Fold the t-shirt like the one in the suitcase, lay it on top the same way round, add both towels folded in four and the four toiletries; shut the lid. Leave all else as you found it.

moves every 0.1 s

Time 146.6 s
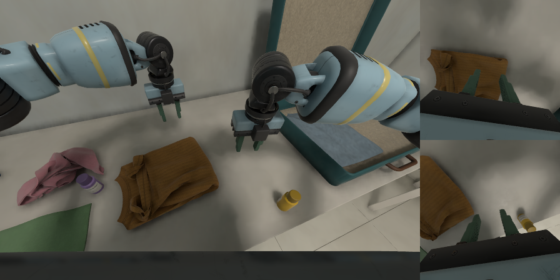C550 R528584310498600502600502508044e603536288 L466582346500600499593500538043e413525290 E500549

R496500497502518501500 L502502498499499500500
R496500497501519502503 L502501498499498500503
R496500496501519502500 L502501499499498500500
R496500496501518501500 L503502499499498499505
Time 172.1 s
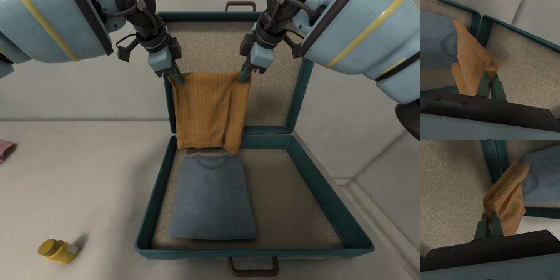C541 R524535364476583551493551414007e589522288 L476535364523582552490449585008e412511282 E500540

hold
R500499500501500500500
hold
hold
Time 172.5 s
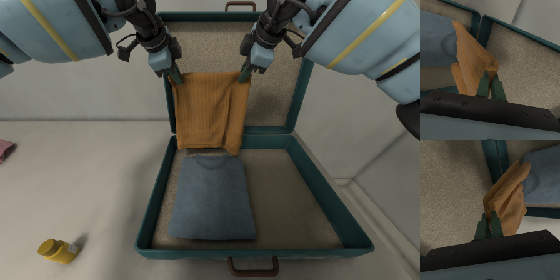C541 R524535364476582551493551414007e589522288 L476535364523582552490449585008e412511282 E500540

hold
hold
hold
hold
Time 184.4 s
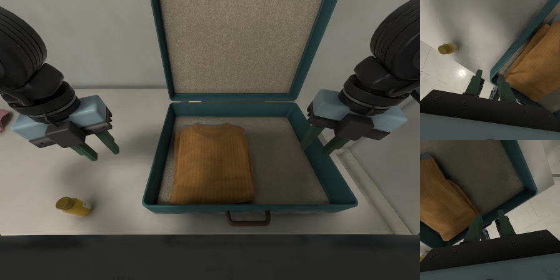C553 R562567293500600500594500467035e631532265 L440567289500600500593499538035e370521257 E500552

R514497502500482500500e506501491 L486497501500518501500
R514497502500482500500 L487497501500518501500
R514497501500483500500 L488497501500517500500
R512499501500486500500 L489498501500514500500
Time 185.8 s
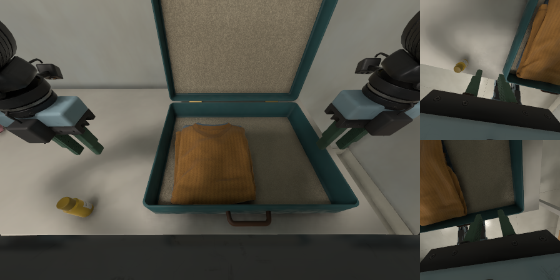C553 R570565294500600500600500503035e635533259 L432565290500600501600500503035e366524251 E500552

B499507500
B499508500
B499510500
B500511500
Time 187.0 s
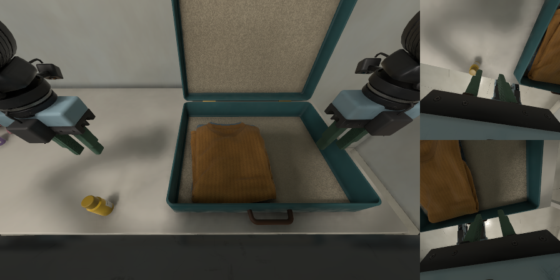C553 R570565294500600500600500503035e635533259 L432565290500600500600500503035e366524251 E500552

B499522501
B498523500
B498524500
B498526500
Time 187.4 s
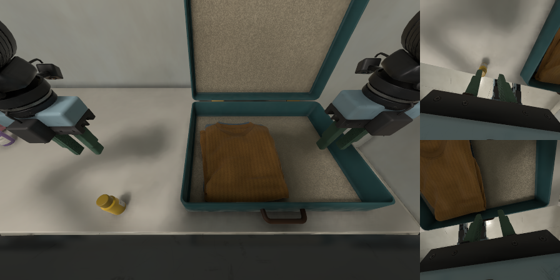C553 R570565294500600500600500503035e635533259 L432565290500600500600500503035e366524251 E500552

B499527500
B499528500
B499528500
B498529500
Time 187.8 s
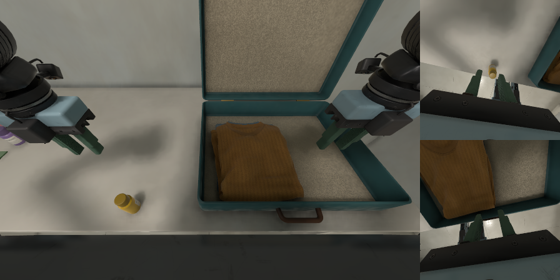C553 R570565294500600500600500502035e635533259 L432565290500600500600500503035e367524251 E500552

B498531500
B498532500
B498532500
B498533501
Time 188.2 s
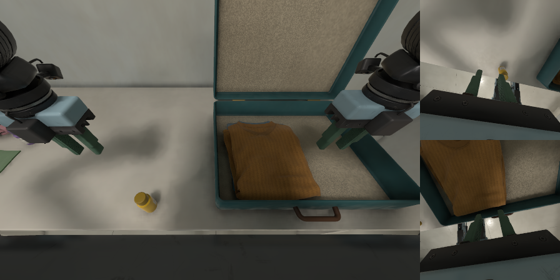C553 R570565294500600500600500503035e635533259 L432565290500600500600500503035e367524251 E500552

B498534501
B498535500
B498536500
B498536500
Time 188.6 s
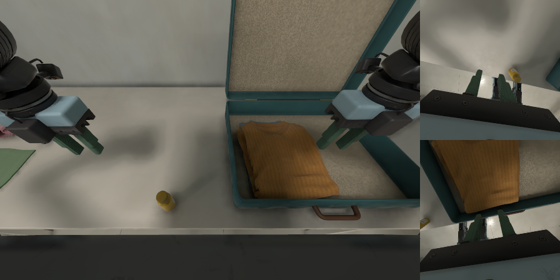C553 R570565294500600500600500503035e635533259 L432565290500600501600500503035e367524251 E500552

B498537500
B498538500
B498538500
B497539501
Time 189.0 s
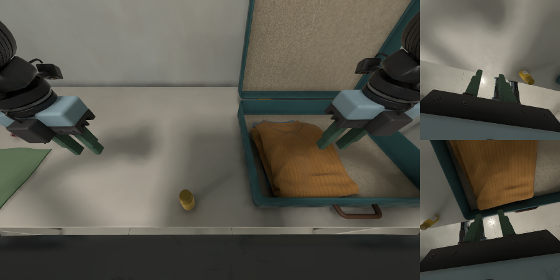C553 R570565294500600500600500503035e635533259 L432565290500600501600500503035e367524251 E500552

B497539501
B498540500
B498540500
B498540500
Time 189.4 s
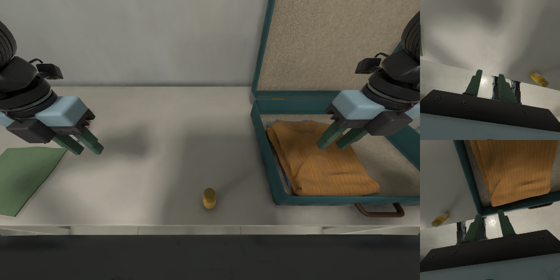C553 R570565294500600500600500503035e635533259 L432565290500600501600500503035e366524251 E500552

B498541500
B498541500
B497541500
B497542501
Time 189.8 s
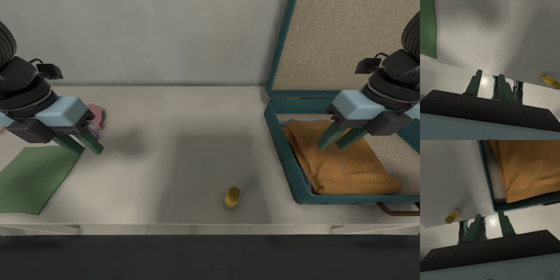C553 R570565294500600500600500503035e635533259 L432565290500600500600500503035e367524251 E500552

B497542501
B498542500
B498542500
B498542500
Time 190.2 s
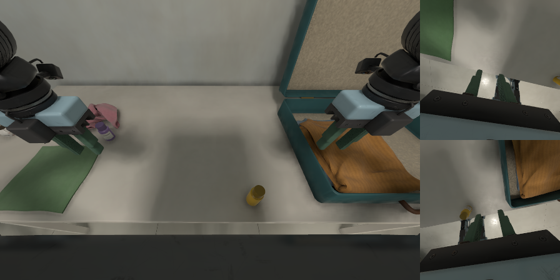C553 R570565294500600500600500503035e635533259 L432565290500600501600500503035e367524251 E500552

B497542500
B497542500
B498541501
B498541501
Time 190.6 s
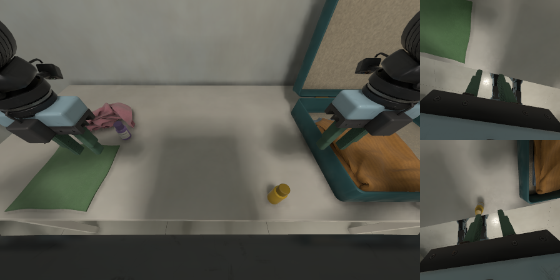C553 R570565294500600500600500503035e635533259 L432565290500600501600500503035e367524252 E500552

B498541500
B497541500
B497541500
B498541500
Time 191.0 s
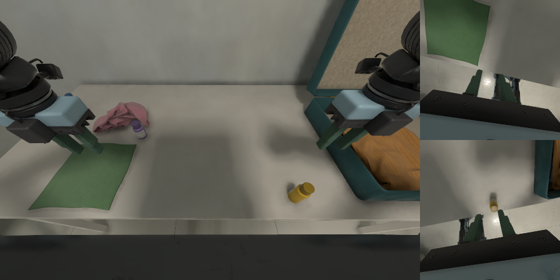C553 R570565294500600500600500503035e635533259 L432565290500600501600500503035e367524251 E500552

B498540500
B498539500
B498539500
B498539501
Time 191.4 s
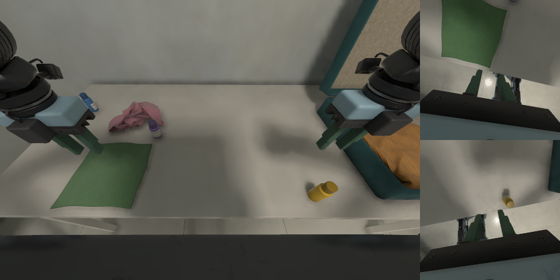C553 R570565294500600500600500502035e635533259 L432565290500600501600500503035e366524251 E500552

B497538501
B497538500
B498537500
B498536500
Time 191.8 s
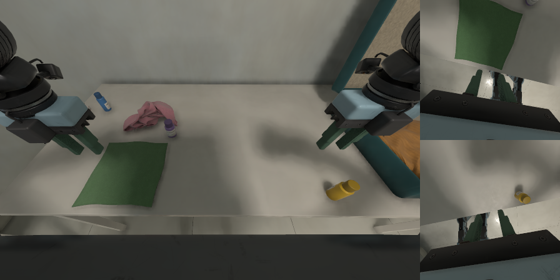C553 R570565294500600500600500503035e633533259 L432565290500600501600500503035e365524251 E500552

B498535500
B498535500
B498534500
B498533500
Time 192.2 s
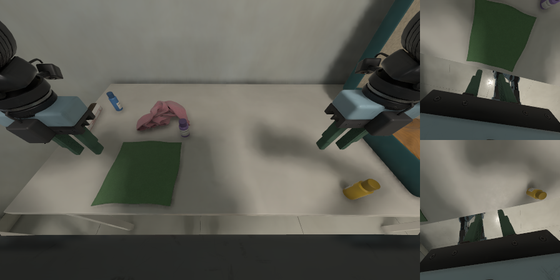C553 R570565294500600500600500503035e635533259 L432565290500600501600500503035e367524251 E500552

B498532501
B498531501
B498531500
B499530500
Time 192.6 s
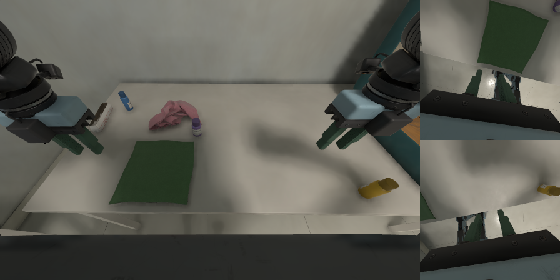C553 R570565294500600500600500502035e635533259 L432565290500600501600500503035e366524251 E500552

B499529500
B498527500
B498526500
B499525500
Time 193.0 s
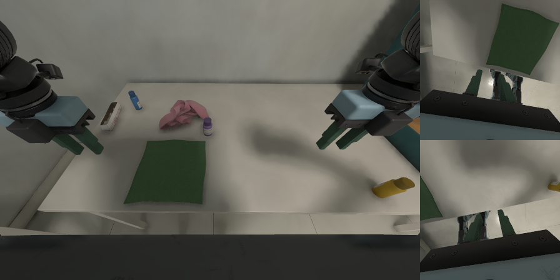C553 R570565294500600500600500502035e635533259 L432565290500600500600500503035e367524251 E500552

B499524500
B499523500
B498522500
B498521500
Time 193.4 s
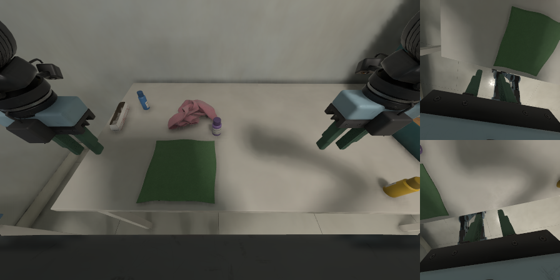C553 R570565294500600500600500502035e635533259 L432565290500600500600500503035e367524251 E500552

B499520501
B499518501
B499517500
B499516500
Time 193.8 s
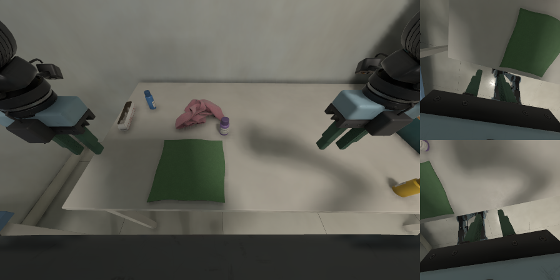C553 R570565294500600500600500502035e634533259 L432565290500600500600500503035e366524251 E500552

B499514500
B499513500
B500512500
B500511500
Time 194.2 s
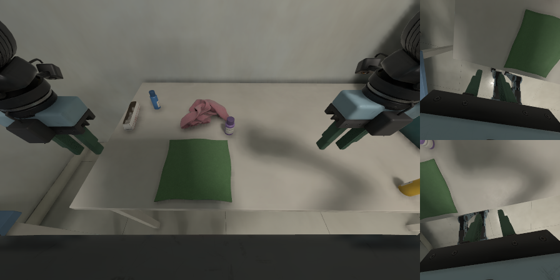C553 R570565294500600500600500503035e635533259 L432565290500600501600500503035e366524251 E500552

B500509500
B499508500
B499506500
B500505500
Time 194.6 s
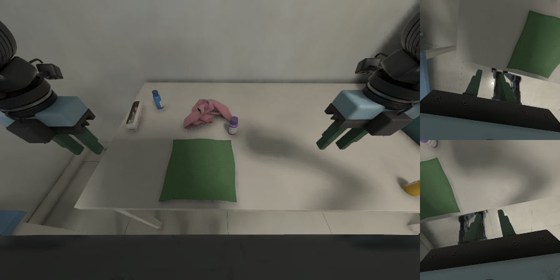C553 R570565294500600500600500502035e635533259 L432565290500600500600500503035e367524251 E500552

B500504500
hold
hold
hold
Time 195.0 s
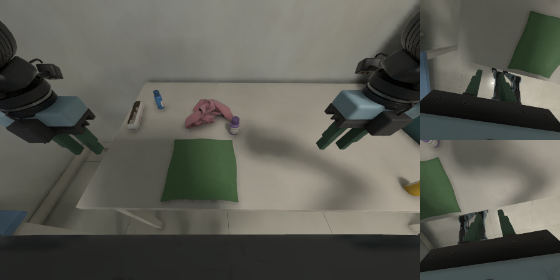C553 R570565294500600500600500502035e635533259 L432565290500600500600500503035e367524251 E500552

hold
hold
hold
hold
